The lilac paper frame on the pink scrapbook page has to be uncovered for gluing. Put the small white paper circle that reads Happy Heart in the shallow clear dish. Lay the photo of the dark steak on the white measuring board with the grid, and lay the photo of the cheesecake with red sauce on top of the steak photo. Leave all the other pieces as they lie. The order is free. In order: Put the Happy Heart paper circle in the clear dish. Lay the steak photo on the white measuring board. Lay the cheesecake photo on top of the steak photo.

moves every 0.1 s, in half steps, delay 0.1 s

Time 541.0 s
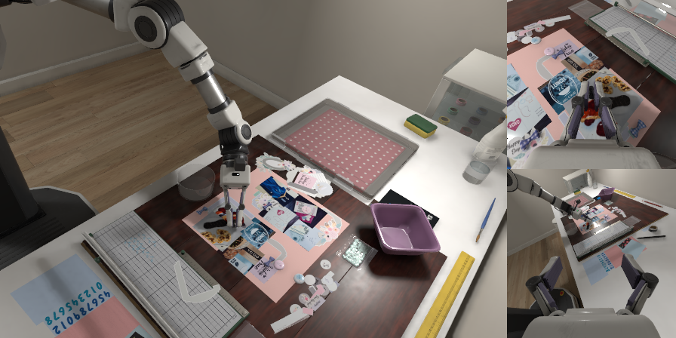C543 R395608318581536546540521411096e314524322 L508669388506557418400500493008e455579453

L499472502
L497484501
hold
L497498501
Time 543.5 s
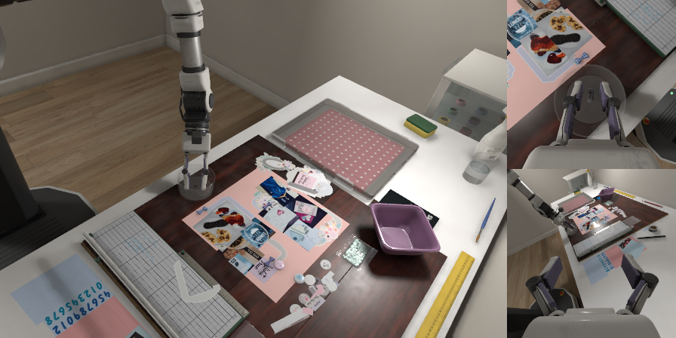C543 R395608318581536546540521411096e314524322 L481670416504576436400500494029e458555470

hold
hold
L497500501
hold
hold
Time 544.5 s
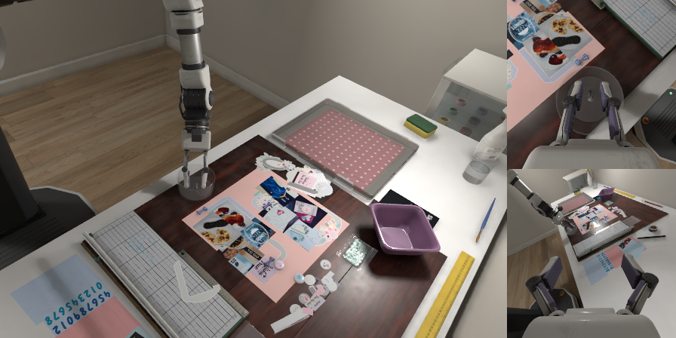C543 R395608318581536546540521411096e314524322 L481666416504576436400500494029e457549473

L522440451491512500500
L535464426482522501537
L542486409479528504500
L546496405477528503523
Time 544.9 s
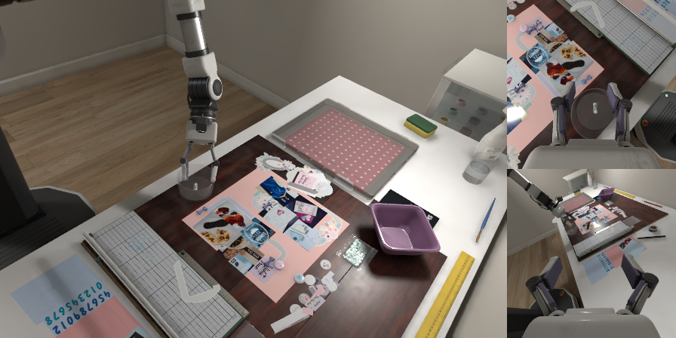C543 R395607319581536545540521411096e314524322 L485656407499573431400500501064e456547469

L546502405477526503500
L540508413478524501513
L529524434482518501500
L517540457487512499500
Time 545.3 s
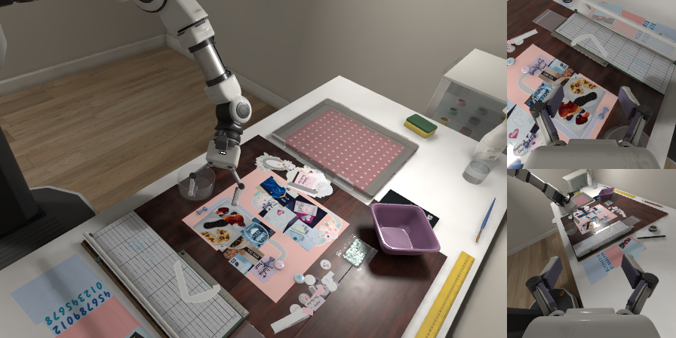C543 R395608318581536545540521411096e314523323 L495656388483562424402499520091e455564454

L507544479
L501536492
L498520499
L497508501
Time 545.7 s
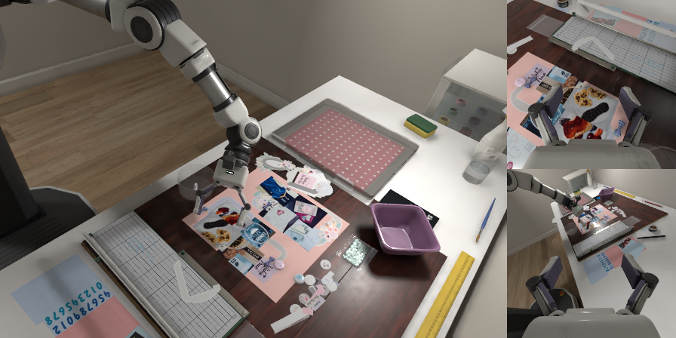C543 R395608318581536545540521411096e314523322 L498664382479558422403500526091e454580450

hold
hold
L497518503497500501500
L496534505497502501500
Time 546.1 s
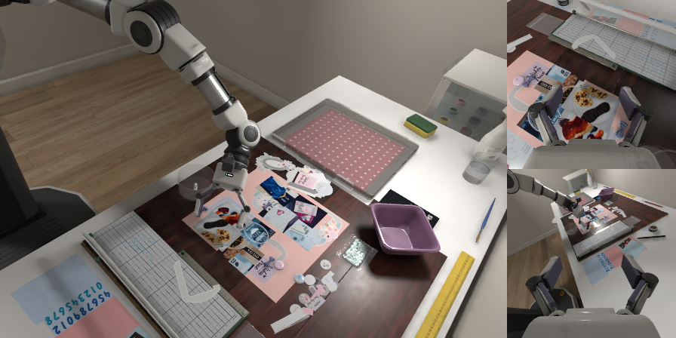C543 R395608318581536546540521411096e314524322 L498665382479558421403500525091e454582450

L496544505
L497536503
L495526502
L495514502
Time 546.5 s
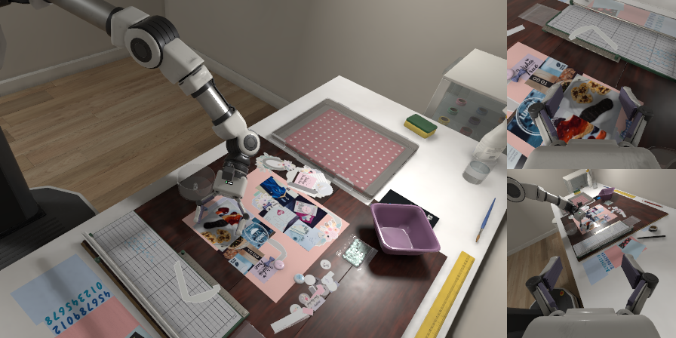C543 R395608318581536546540521411096e314524322 L498673383478557421404500527091e453592450

hold
L497504503500500500495
hold
L498502504500500500490
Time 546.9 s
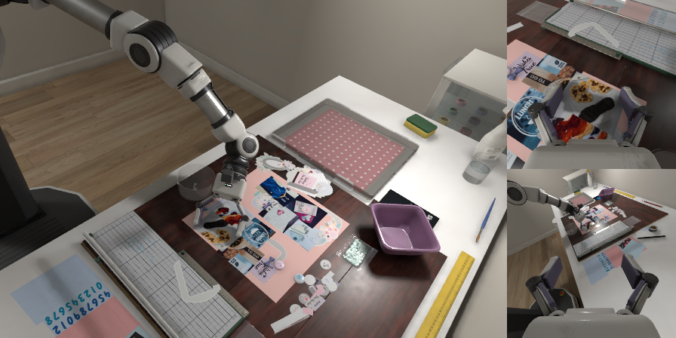C543 R395608318581536546540521411096e314524322 L498674383479557421404501526092e452594450

L501502503
L501504503502500501493
L500504504
L498504504500500500493
